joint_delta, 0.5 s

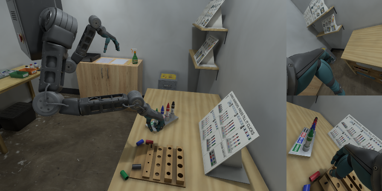R joints -29 13 35 110 26 -53 -1, 326 -539 123, 1 -1 -100, 90 -44 2, 17, tips 15 31 124, 23 63 125, 6 63 125, -10 40 66. L joints 20 -7 -27 128 -15 -115 18, 454 70 421, 0 0 -100, -100 0 0, 96, tips 15 12 123, 21 -106 124, 4 -106 125, -13 -107 122. Torso joints 568. Camera -189 -1026 669, 59 67 -44, 76 -65 2

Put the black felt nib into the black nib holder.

R470494482436435582608501t500499500i500500500m500500500r500500499 L499501499500500501500500
